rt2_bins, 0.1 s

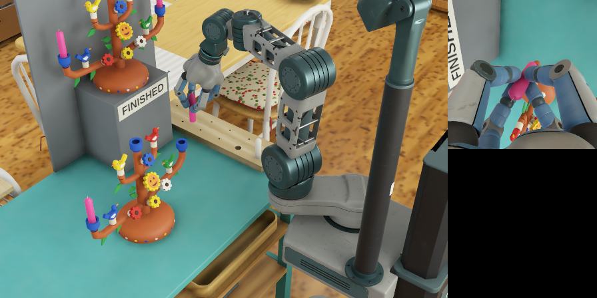R 531 69 1108, 32 8 -94, -77 60 -21, 13, tips 0 -16 157, 17 0 157, 0 16 158, -16 0 157. Base. Camera -417 1143 2072, 49 -62 -62, -79 -61 -1

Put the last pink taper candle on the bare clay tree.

0 129 138 122 126 129 132 255 128 128 128 128 128 128 128 128 128 128 128 128 128 128 128
